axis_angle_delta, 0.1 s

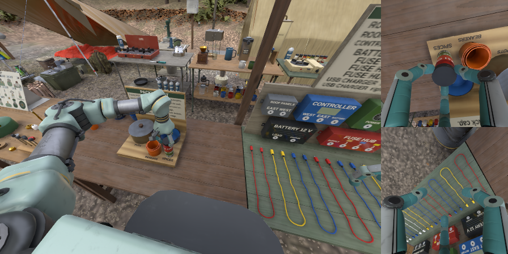R 312 -410 346, 0 0 -100, 94 34 0, 77, tips 0 -47 147, 41 24 146, -40 23 146. L 482 227 155, 0 0 -100, -34 94 0, 45, tips 0 30 146, 27 -15 146, -27 -15 146. Base. Head 13 45. Camera 105 18 672, 69 15 -71, 22 -98 0

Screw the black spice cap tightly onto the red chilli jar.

right position: 0.0 0.0 0.0; gripper: 7.8; thumb: 0.0 0.0 0.0; index: 0.1 0.0 0.0; middle: 0.0 0.0 0.0
left position: 0.0 -0.1 -1.4; gripper: 3.0; thumb: 0.0 -0.7 -0.2; index: -0.9 0.5 -0.3; middle: 0.9 0.6 -0.3
base: 0.0 0.0 0.0
head: -0.2 0.0
